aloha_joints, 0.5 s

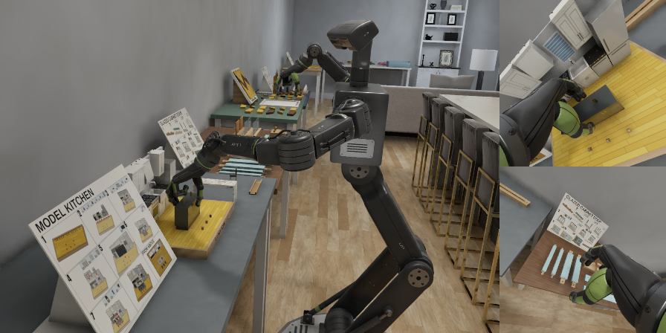R joints 114 106 -71 116 90 -95 18, 301 -498 318, 1 -1 -100, 98 -17 1, 67, tips 15 5 125, 24 88 126, 6 88 125, -10 40 66, -22 39 59. L joints 74 64 -84 103 55 -56 47, 533 313 66, -1 1 -100, -100 2 1, 55, tips 15 -11 124, 23 -82 125, 6 -82 125, -10 -40 65, -21 -39 57. Torso joints 451. Base. Camera 131 1687 598, 14 -95 -28, -99 -16 4
[1.286, 1.118, -1.461, 1.794, 0.956, -0.982, 0.825, 0.58, 0.015, -0.011, 0.124, 0.023, -0.082, 0.125, 0.006, -0.082, 0.125, -0.010, -0.040, 0.065, -0.021, -0.039, 0.057, 1.994, 1.849, -1.244, 2.029, 1.566, -1.660, 0.320, 0.70, 0.015, 0.005, 0.125, 0.024, 0.088, 0.126, 0.006, 0.088, 0.125, -0.010, 0.040, 0.066, -0.022, 0.039, 0.059, 0.451, 0.000, 0.000, 0.000]

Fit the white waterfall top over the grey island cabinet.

[1.324, 1.125, -1.436, 1.813, 1.003, -1.030, 0.792, 0.76, 0.015, -0.002, 0.124, 0.023, -0.091, 0.125, 0.006, -0.091, 0.125, -0.010, -0.040, 0.066, -0.021, -0.039, 0.059, 1.994, 1.849, -1.244, 2.029, 1.566, -1.660, 0.319, 0.71, 0.015, 0.005, 0.125, 0.024, 0.088, 0.126, 0.006, 0.088, 0.125, -0.010, 0.040, 0.065, -0.021, 0.039, 0.059, 0.451, 0.000, 0.000, 0.000]
